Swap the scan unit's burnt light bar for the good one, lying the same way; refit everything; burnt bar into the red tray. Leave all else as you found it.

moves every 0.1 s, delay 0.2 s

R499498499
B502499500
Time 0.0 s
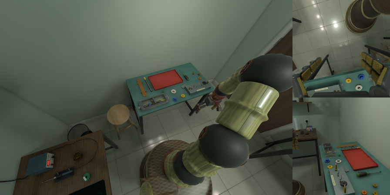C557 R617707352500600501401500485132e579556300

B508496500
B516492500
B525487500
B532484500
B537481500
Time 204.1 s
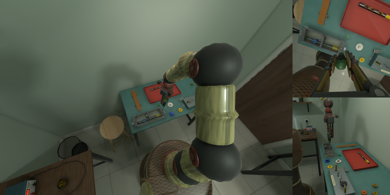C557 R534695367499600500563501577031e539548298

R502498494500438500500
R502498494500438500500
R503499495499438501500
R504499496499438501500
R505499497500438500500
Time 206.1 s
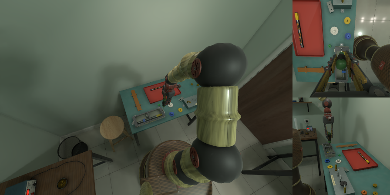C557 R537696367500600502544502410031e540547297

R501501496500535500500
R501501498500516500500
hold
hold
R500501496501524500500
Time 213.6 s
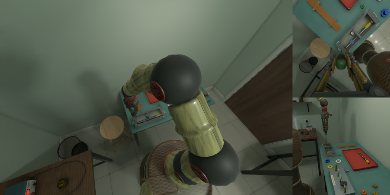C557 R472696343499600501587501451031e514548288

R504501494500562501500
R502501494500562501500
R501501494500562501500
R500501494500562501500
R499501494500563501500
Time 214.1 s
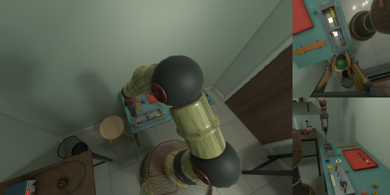C557 R473696341501600502496502400031e514547286

R498501495500563501500
R498501496500562501500
R497501497500562502500
R497501497501562502500
R497501498501562501500
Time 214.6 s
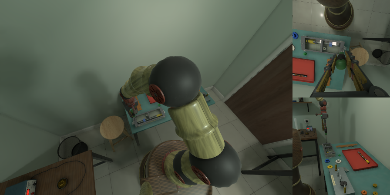C557 R472696340503600500409502458031e513548286

R496501499501562501500
R497501500501562501500
R497501501501562501500
R498501502501562501500
R499501503501562501500
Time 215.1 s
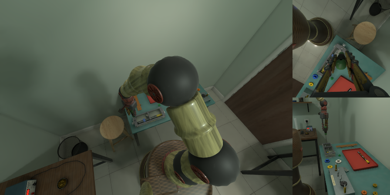C557 R470696339502600498421502561031e512548287

R500501503501562501500
R500501503501562500500
R501501503501562500500
R502500503501558500500
R502497501501538500500
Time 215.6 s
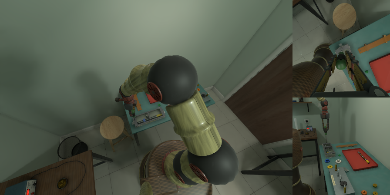C557 R469696342499600498518502598031e512549288

R502494499501512500500
R501494497501479500500
R500495496500453501500
R500497495499441500500
R501498495499439500500
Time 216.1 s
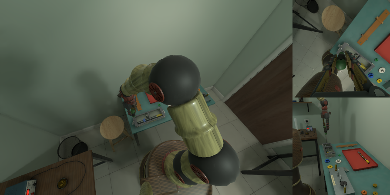C557 R469695342499600499540501592031e513548287

R502498495499438500500
R503498495499438501500
R504498496500438501500
R505498496500438500500
R505498497500438500500
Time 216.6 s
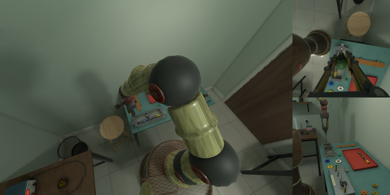C557 R469695339500600498437501578031e513548286

R505498498499438500500
R506499500499438500500
R506498500500438500500
R505498501500438500500
R505498502500438500500
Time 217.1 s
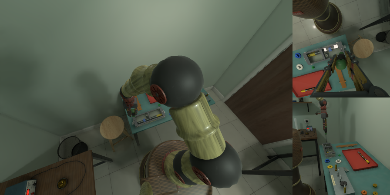C557 R472695339501600499402501479031e514547285

R504498503500438500500
R503498503500438500500
R502498503500438500500
R501498504500438500500
R500498504500438500500
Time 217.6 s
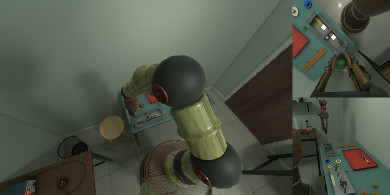C557 R473695340501600501475501403031e515547285

R499498503500438500500
R499499502499438500500
R499499502499442500500
R499502501500462501500
R500504500500489501500
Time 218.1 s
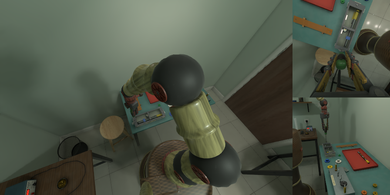C557 R472695343500600501575501433031e514547286

R503503497500522500500
R504501496500543500500
R503501496501535501500
R502501498500516501500
hold
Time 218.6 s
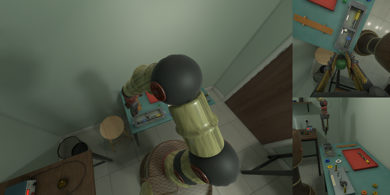C557 R472696343500600502564502423031e514547287

hold
R501501497500525500500
R502500496500549500500
R502501495501561501500
R502501495501563501500
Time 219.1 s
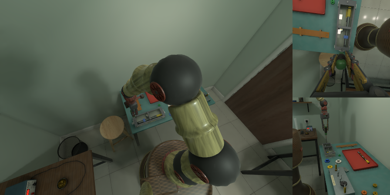C557 R472696342501600502540501409031e514548287

R501501495501563501500
R500501495501563501500
R499501495501563501500
R498501496501563501500
R497501497501563501500
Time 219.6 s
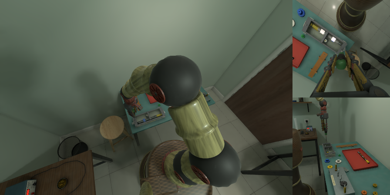C557 R472696340502600501438502422031e513548286

R497501497501563501500
R497501498502564502500
R497501499502564501500
R497500500501563501500
R497500501501563501500
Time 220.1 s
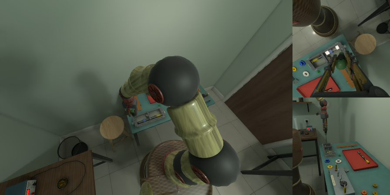C557 R471696339502600499402502521031e512548287

R498500502502563501500
R498500502502563501500
R499500503501563501500
R499500503501563501500
R501500504501563500500
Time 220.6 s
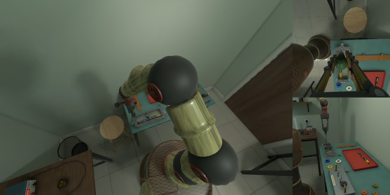C557 R469696340500600498474502597031e512548287

R501500503501559500500
R502497501501539501500
R502494499501513501500
R501493497501479501500
R500495496500454500500
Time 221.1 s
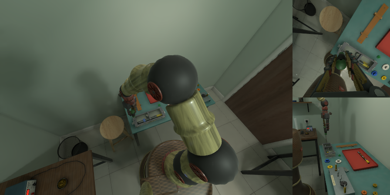C557 R469696342499600499558501581031e512549288

R501498495499441500500
R501498495499438500500
R502498496499438500500
R504498495500438500500
R504498496500438500500
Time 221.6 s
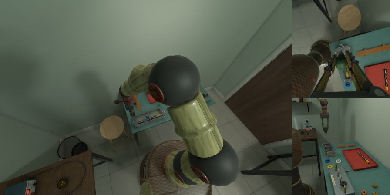C557 R469695340500600498476501597031e513548286

R505498497499438500500
R505498498499438500500
R506499499499438500500
R506498499500438500500
R506498500500438500500
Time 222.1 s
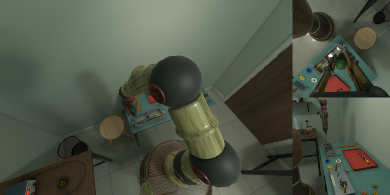C557 R471695339501600499403501523031e513547286

R505498501500438500500
R504498502499438500500
R503498503499438500500
R502498504500438500500
R502498504500438500500
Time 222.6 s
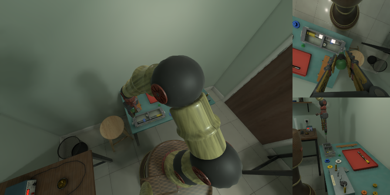C557 R473695340501600500436501423031e514547285

R501498503500438500500
R500498503500438501500
R499499503500438501500
R498499502500438500500
R498499502500442500500
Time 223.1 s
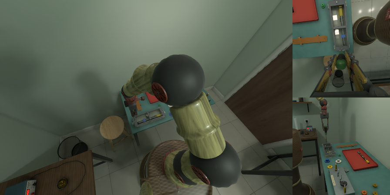C557 R473695342500600502539502408031e515547286

R499501501500462500500
R501504499500489500500
R503503497500522500500
R503501497501543501500
R503501498500535501500
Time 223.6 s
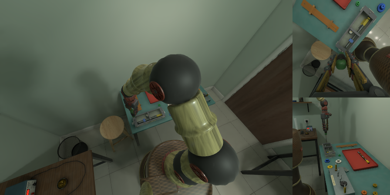C557 R472696343500600501585501448031e513548287

R502501499500515501500
hold
hold
R502501497501525501500
R502501495501550501500
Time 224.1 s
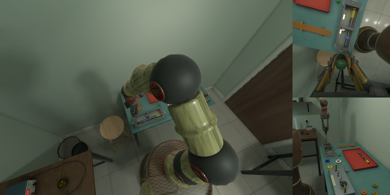C557 R472696343500600501560501420031e513548288

R502501495501562501500
R502501495500563501500
R501501495500563501500
R500501495501563501500
R499501495501563501500
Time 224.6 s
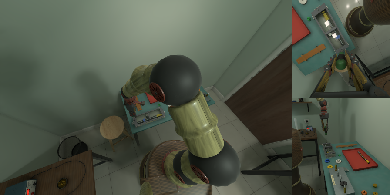C557 R473696341502600501476502403031e513548287

R498501495501563501500
R497501496501563501500
R497501497501563501500
R497501498501563502500
R497501499502563502500
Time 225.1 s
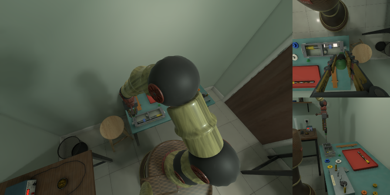C557 R471696340503600499403503477031e512548287

R497501500502563501500
R497501501501563501500
R497501502501563501500
R498501503501563501500
R499501503502563501500
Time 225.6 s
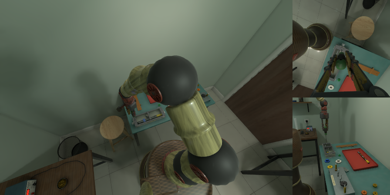C557 R469696340501600498436502577031e512548287

R500500503502563501500
R501500503502563501500
R501500503501559501500
R501497502501538500500
R501494500501512500500
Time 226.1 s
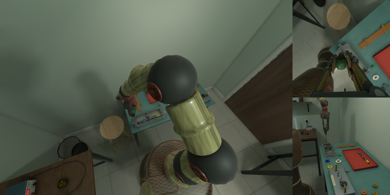C557 R469696342499600499540502592031e512549288

R501493497500479501500
R501495495500453501500
R502498495500440500500
R502498495499438500500
R502498495499438500500
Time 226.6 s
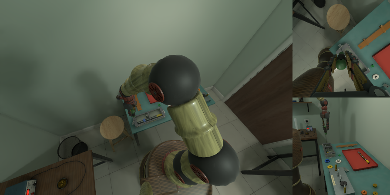C557 R469695341499600499520501598031e513548287

R503498496499438500500
R504498496500438500500
R505498497499438500500
R505498498499438500500
R506499499499438500500
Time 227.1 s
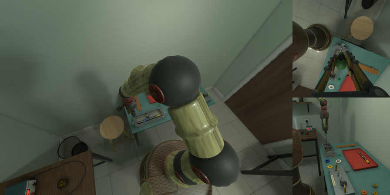C557 R470695339501600499421501562031e513547286

R506498500500438501500
R506498500500438500500
R505498501500438500500
R504498502500438500500
R503498503500438500500
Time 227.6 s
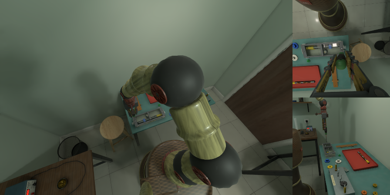C557 R472695339502600500409501458031e514547285

R502498504500438500500
R501499504500438500500
R501499503500438500500
R500498503500438500500
R499498503500438500500
